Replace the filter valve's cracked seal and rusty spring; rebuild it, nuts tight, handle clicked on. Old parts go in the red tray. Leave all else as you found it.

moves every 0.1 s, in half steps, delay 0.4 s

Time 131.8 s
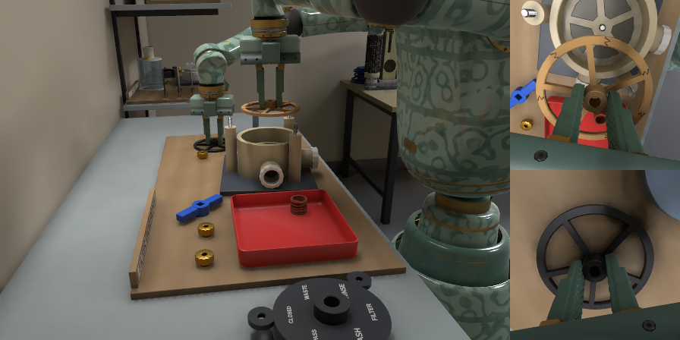C521 R471588524499600500600501492023e525513568 L507546447500600500600500501023e545496385

L503552411
L504564419
L505572422
L504574427
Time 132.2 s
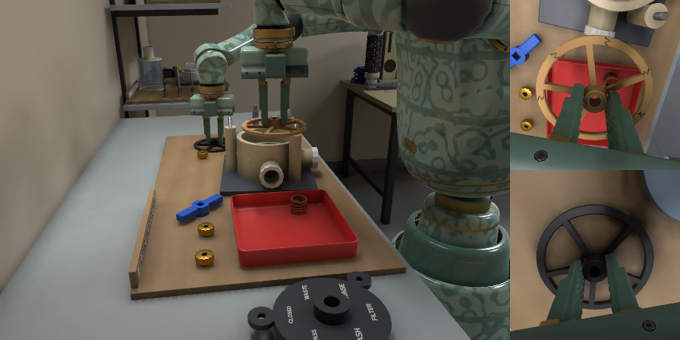C521 R471588524499600500600501492023e525513568 L508550428500600500600500501023e552499373

L504578433
L504580443500498502500
L503574463
L502564486
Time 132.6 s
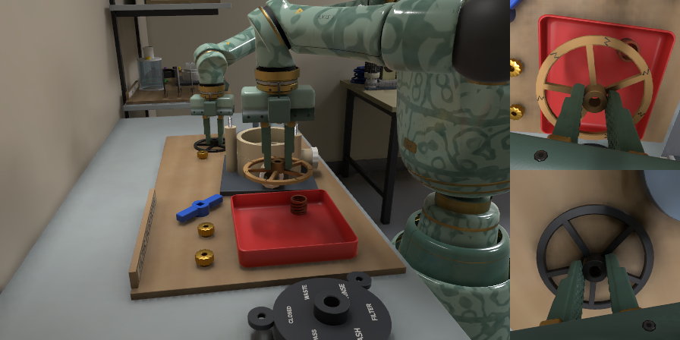C521 R471588524499600500600501492023e525513568 L509566408501600500600499501023e564511361

L500548500
L500530502
L502514500
hold
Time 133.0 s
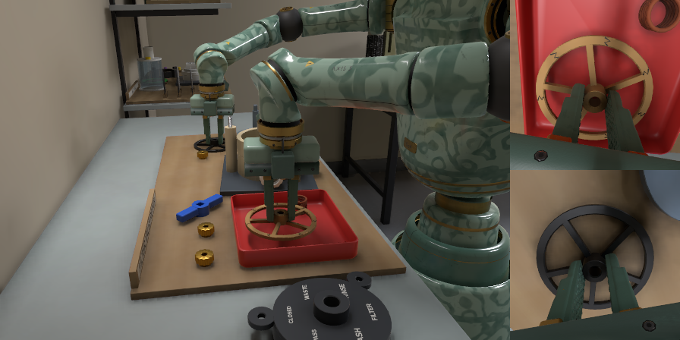C521 R471588524499600500600501492023e525513568 L509583399500600500600500502023e569519359

hold
hold
hold
R500484500 L502506500500500500517
